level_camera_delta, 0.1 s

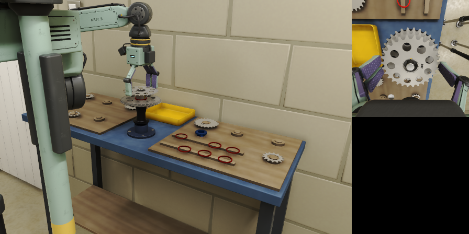R -109 270 968, 0 100 1, -51 0 -86, 115. Base. Camera 424, 1 35 94, 100 -3 0

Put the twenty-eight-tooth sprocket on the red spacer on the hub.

R500503500500500500492
